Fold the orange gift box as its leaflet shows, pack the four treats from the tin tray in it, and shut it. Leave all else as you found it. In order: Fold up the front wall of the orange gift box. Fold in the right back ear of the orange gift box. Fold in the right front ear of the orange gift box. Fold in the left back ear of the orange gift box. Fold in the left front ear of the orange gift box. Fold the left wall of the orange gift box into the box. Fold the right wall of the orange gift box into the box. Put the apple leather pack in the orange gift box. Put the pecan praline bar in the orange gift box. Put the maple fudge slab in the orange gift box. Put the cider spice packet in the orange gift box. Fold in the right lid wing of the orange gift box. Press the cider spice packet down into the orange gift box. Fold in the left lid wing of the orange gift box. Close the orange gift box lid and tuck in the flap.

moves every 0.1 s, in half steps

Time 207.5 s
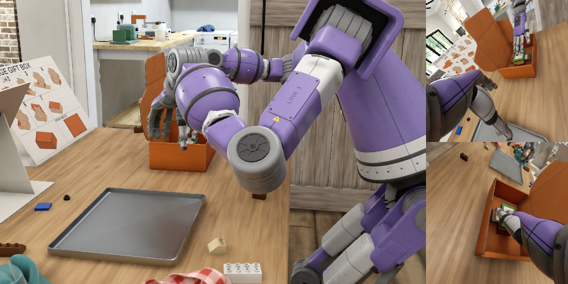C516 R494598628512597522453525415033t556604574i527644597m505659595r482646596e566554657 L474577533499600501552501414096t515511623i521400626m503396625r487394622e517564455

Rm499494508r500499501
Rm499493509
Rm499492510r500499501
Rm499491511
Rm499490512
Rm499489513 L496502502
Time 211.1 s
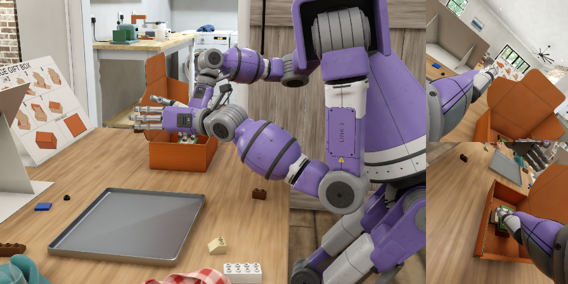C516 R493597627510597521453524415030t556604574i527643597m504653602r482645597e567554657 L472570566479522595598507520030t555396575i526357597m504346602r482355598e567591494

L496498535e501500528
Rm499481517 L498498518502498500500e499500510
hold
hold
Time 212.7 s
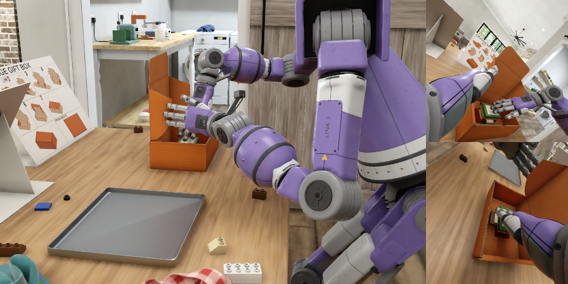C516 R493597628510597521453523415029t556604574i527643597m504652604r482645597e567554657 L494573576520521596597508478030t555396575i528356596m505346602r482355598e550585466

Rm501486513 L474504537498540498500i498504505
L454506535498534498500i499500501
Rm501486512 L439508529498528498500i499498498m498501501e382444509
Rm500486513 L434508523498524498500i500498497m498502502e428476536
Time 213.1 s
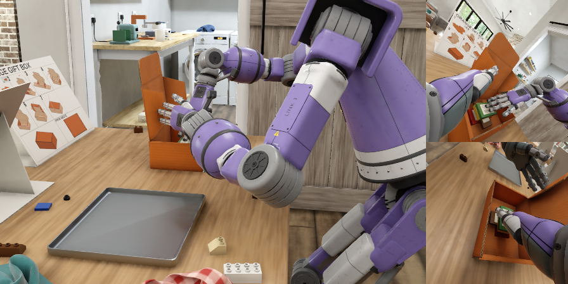C516 R493597628510597521453524415029t556604574i527643597m504652603r482645597e567554657 L488574581541522589590507457030t555396575i527358599m506345600r482355598e521573463

Rm500486512 L442508519500520498500i500498497m497501501e466504554
Rm500487512 L451506513502516500500i500497497m498500499e479510549
L473504507m498500499r500502502
L498502502500500500500i500497497m499500499r499498497
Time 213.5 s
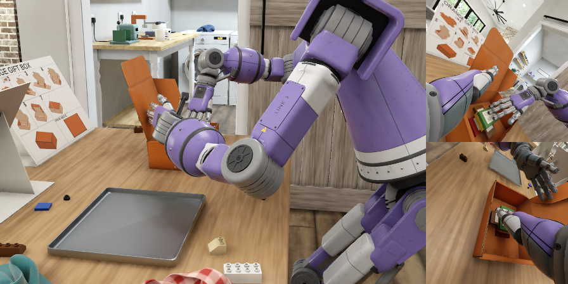C516 R493597628510597521453524415030t556604574i527643597m503653603r482645597e567554657 L477575584552521582583507445029t555396575i526357598m504348603r484358601e516574472

R506516503m502487512 L532498494500494498500i500498497m499500499r498497496
Rm502487512 L555498488500490498500m499498498r498496495
Rm502487512 L566500481500482500500r499498498
Rm503487512 L572500476500478500500i501499498r500500499e574518458
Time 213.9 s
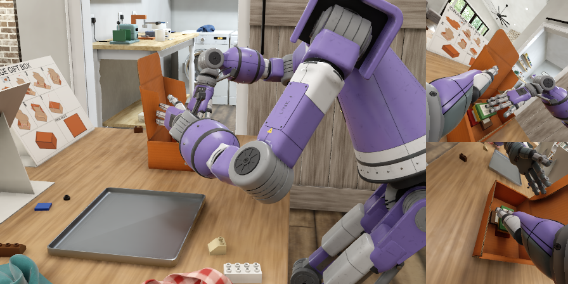C516 R493597628510597522453524415030t556604574i527643597m503653602r482645597e567554657 L487575582545522586588507452029t555396575i526357598m504348602r482354596e521573463

L563496467502474500500i501499498r500501501e616546479
L543496457502466500500i500499498e642550492
L519496450500468500500i500498497m501500500e618530491
L499496454500480498500e567506485
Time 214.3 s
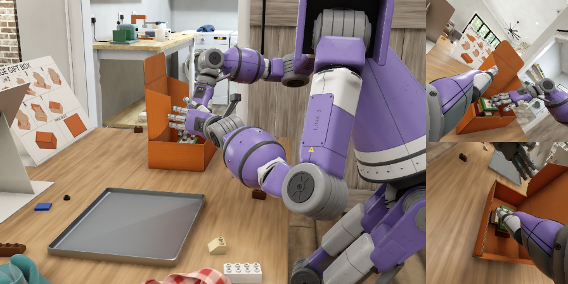C516 R493597628510597522452524415030t556604574i527643597m503653602r482645597e567554657 L496574573525521594596508473028t555396575i526359600m503347602r482355597e546581460

Rm503487513 L492498467500490498500
L492500481500496500500
Rm503488513 L495500491500498500500
hold
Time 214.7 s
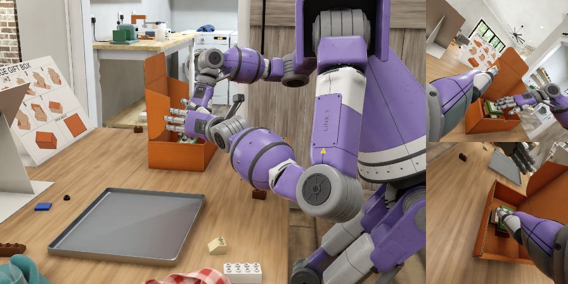C516 R493597628510597522452524415030t556604574i527643597m504654602r482645597e567554657 L494574568521521595597507477028t555396575i526359600m504347602r482355597e550580457

Rm503488512
Rm503484515
Li500501500
Rm503485513 Lt505502501i500503502m500500501
Lt520521513i498510510m500507508r501503503
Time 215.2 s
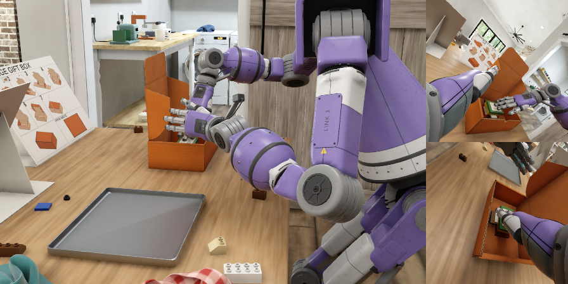C516 R493597628510597521452524415030t556604574i527643597m504653603r482645597e567554657 L494574568521521596597507477028t555397575i526361602m504347602r482355597e550580457

Rm503487511 Lt520550531i496520515m500523517r502512511
Rm503488511 Lt496578545i496522515m500534520r504518515
Lt452590537i497522512m500533515r504525517
Lt446567520m500525507r503526514
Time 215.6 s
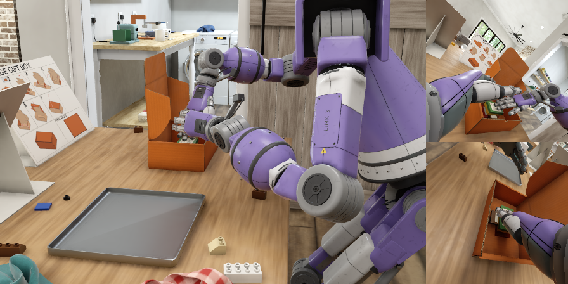C516 R493597628510597522452524415030t556604574i527643597m504653602r482645597e567554657 L494574568521521596597507477074t560473621i522387621m504380623r486374613e550580457

Lt457539502r502518508
Lt482516497r501510503
Lt491504499
Rm504488512 L495490507490502503500t496492500i500506501m500506499r500507501
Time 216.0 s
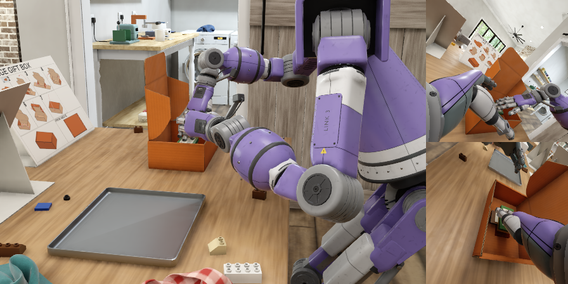C516 R493597628510597522452524415030t556604574i527643597m504653602r482645597e567554657 L494574568521521596597507477096t518511623i521394624m504394626r487393621e550580457

L485472514475504507500t498485501i500511501m500512500r500512500
L474454523457508511500t499487501i500513501m500512500r500513500
L467440532443510514500t500488500i500512500m500512500r500512500
L466434534437512517500t500489500i500512500m500512500r500512500
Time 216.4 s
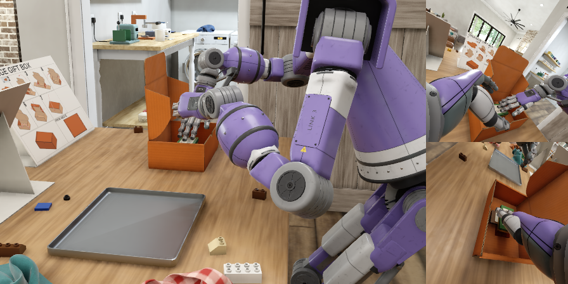C516 R493597628510597522452524416030t556604574i527643597m505654601r482645597e567554657 L490566572523548585595507470072t515495625i521409626m504408625r488407621e535582467

L464430536434512517500t500490500i500511500m500512500r500512500
L462432540433510515500t500497500i500504500m500510500r500506500
Rm503487513 L461428551434508517500t500498500i500505500m500505500r500505500
R504504496 L462430559439506517500t500498500m500503500r500503500e381366620
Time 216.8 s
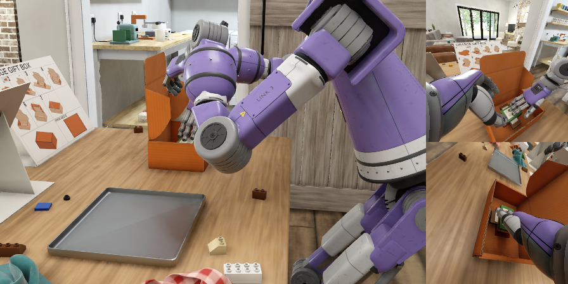C516 R493597628510597522452524416030t556604574i527643597m505654602r482645597e567554657 L482552580519584550592502461053t515487625i521419626m504420625r488418621e499563490

R499488488 L463432566449502516500t500501500i500501500m500501500r500503500e407348603
R502470486505502493500 L464436572459496515500t501490499i500506499m500504499e431340586
R509456493496510500500m502489509 L466440574467492514500t500498500i500501500m500501500e458342577
R520458500483522514500m499499501 L466440578469492513500t500493499i500505500m500502500e480342577
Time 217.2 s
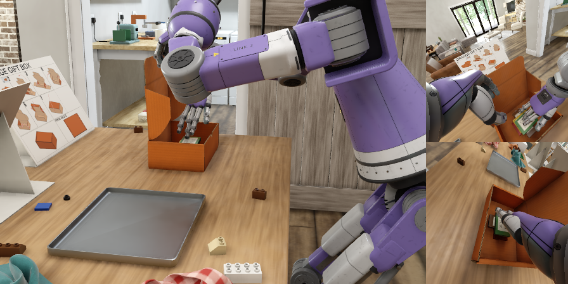C516 R493591626512597521450524417023t556604574i527643597m508641614r482645597e566553658 L474540594510597520593499462043t515481624i521424625m504423625r488421622e484531510

R530480501471534525500m497508493 L466442578471492513500t500503500i500498500m500498500e505352584
R528492495465540530500m497510491e615462523 L458452571477492511500t500503500i500498500e523372578
R519486486463542532500m498507493e610470510 L443460565481494510500e534388571
R501476476467538530500m499506493e581500491 L427478546489496505500e534420555
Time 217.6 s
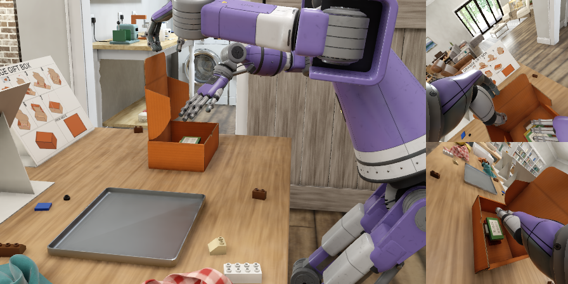C516 R498587624493600496427493432028t556604574i527643597m504649607r482644598e588546662 L465529609501600501595499468047t515484624i521422625m504422625r488421622e488502527

R480460468473534529500e548524481 L411490532e530444539
R461450460479530527500 L412510520e522474532
R453446455483526524500 L425530512502500500500e515504528
R454452463486520522500 L453538509502500498500e508518519
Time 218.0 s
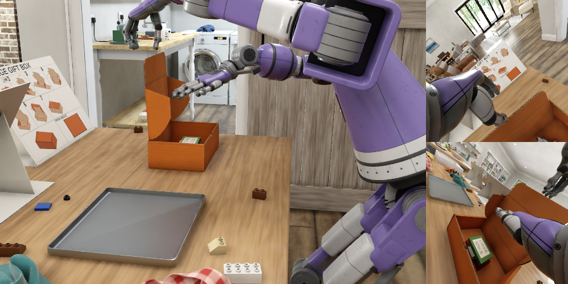C516 R491578616474595485418470451030t556604574i527643597m504653602r482644598e592553657 L449529613501600498595499469048t515484624i521422625m504421625r488421622e494495536

R459468478491512513500 L480538504e496522504
R469482489497506506500 L496530502502502498500e494516497
R481492494498502504500 L500524500e493512495
R492496497 L500512502
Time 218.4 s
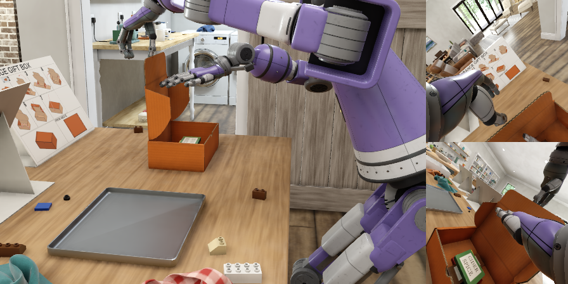C516 R483572612464592482418460460030t556604574i527643597m504653602r482644598e587558655 L445536614503600498595497468048t515484624i521422625m504421625r488421622e494498537

R498500500
hold
R500500500500502500500
hold
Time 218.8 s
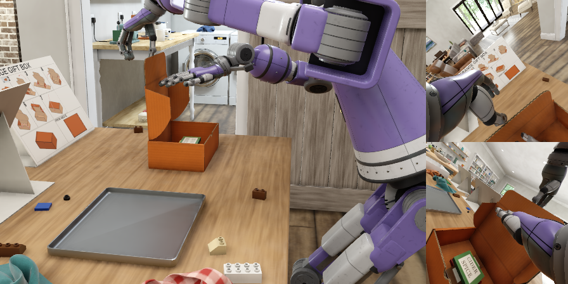C516 R483571612463591482417459461030t556604574i527643597m504653602r482644598e586558655 L445537614503600499595497468048t515484624i521422625m504421625r488421622e494499536

hold
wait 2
R492502503 L506502497500500498500
R486506504 L513502494500500496500
R490508501 L519506494500500496500
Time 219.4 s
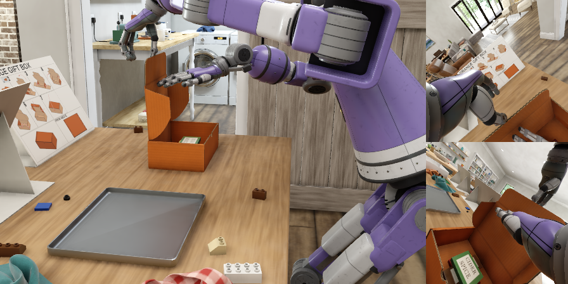C516 R481572612463591482418459461030t556604574i527643597m504653602r483645597e585559655 L447537613504600498595495468046t515483624i521422625m504421625r488421622e493499535

R498510500 L524512495
R500510500 L528516495500500496500
R500512500 L532518494t500503500
R498516500r497499501 L532520494498500496500t500505500
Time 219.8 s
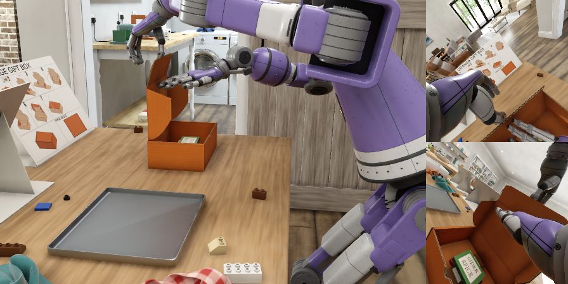C516 R481574612462591482418458461030t556604574i527643597m504653602r486645597e586559654 L453540612506600498595493469043t515480624i521422625m504421625r488421622e491500532

R496518500 L534522496497500494500
R498520502 L532526496497500494500t500508501
R498520502r495499502 L528530497500500496500t500510501
R498522502r494498502 L526536497498500496500t500511501
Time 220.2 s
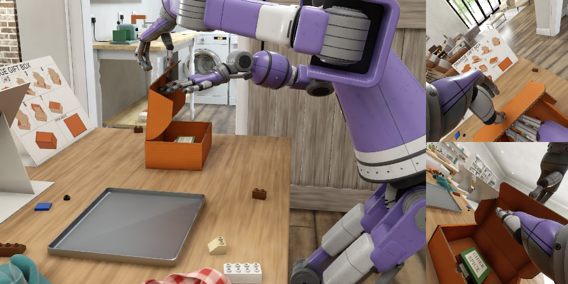C516 R481577612462591482418458460030t556604574i527643597m504653602r486646596e587560653 L459545611510599497595490469043t515480624i521422625m504421625r488421622e490501530

R498524502r493498502 L522540498497500494500t500511501e496514496
R498528502r493498502 L516544498497500492500t500511501e498514498
R498526500r492499501 L512546497497500492500t500511501
R496522500r492499501 L506540499497502494500t499509500
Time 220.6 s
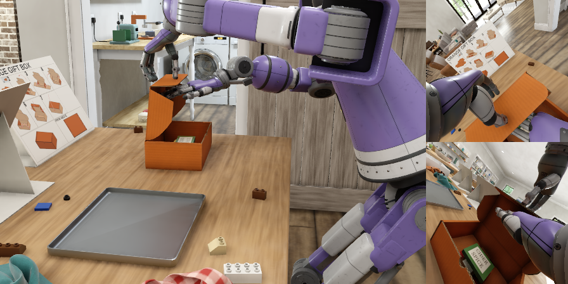C516 R482582612462591482418458460030t556604574i527643597m504653602r483645598e588561652 L463553610515599495594484469052t515489625i521422625m504421625r488421622e489504530

R498522502r493499501 L500538500498502496500
L496526502500500498500t499502500
L498518502t500499500
Rr497500499 L498510500500500500500t500497500
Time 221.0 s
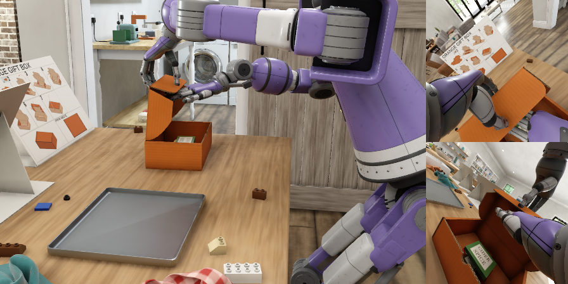C516 R482584612463591482418459460030t556604574i527643597m504653602r480644598e589562652 L463557611517598495593482469056t514493625i521422625m504421625r488421622e489508530

Rr498500499 Lt501495500
Lt501494500
Rr499500500 Li500502500m500501500
Rr500500501 Lt501481498i500511498m500505499r500506500
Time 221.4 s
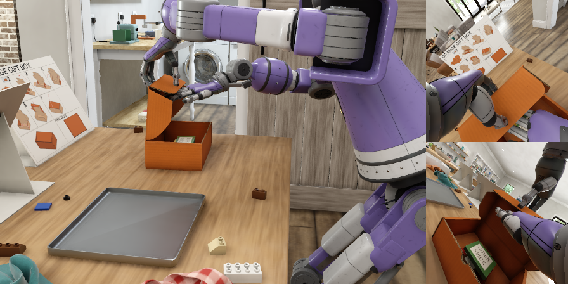C516 R481584612463591482418459461030t556604574i527643597m504653602r479644598e588562652 L462557611517598494593482469053t515490624i521422625m504422625r488421622e489508530

R500502500r501500500 Lt503468494i499518497m500509499
R513512505500494498500 Lt504459489i499523495m500511498
R529524509500486498500r502500500 Lt502473493i499518496m500506499
R550518531502484498500m501501500r502501499e542448530 Lt501482495i500518496m500508499r500504500
